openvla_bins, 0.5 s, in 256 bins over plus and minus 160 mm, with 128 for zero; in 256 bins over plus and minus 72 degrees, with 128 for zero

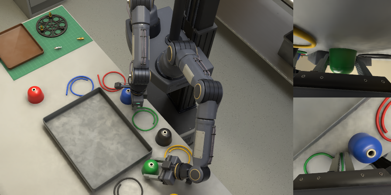R -57 38 1920, -15 56 82, -9 -83 55, 13. L 15 290 1748, -84 0 55, -36 76 -54, 69. Camera 1630, 6 -56 -83

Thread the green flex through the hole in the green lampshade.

127 130 131 128 128 128 30 128 128 128 128 128 128 136
